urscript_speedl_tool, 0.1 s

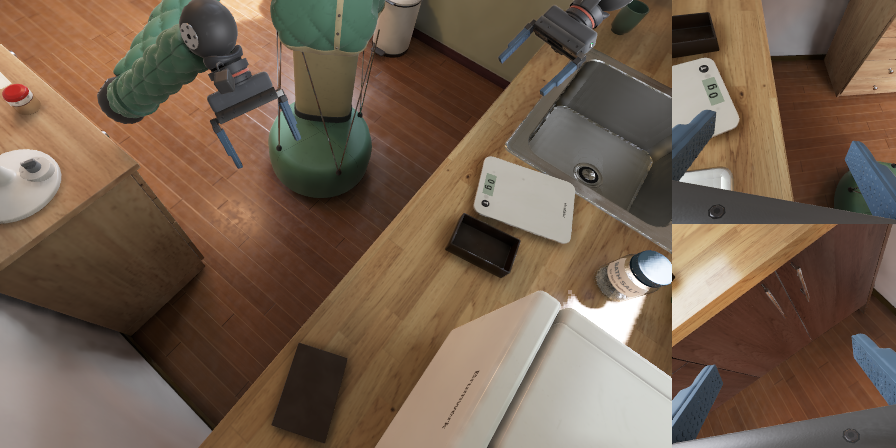R -96 550 419, 41 74 -53, -87 13 -47, 110. L 440 524 625, -62 65 -44, -54 6 84, 110. Camera 1615, 6 90 43, 100 -6 0

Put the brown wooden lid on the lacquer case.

speedl(in_tool([0.160, 0.019, 0.174, -0.35, -0.12, 0.35]), a=5) # right
rq_move(0) # right
speedl(in_tool([-0.001, 0.000, -0.001, 0.00, 0.00, 0.00]), a=5) # left
rq_move(0) # left
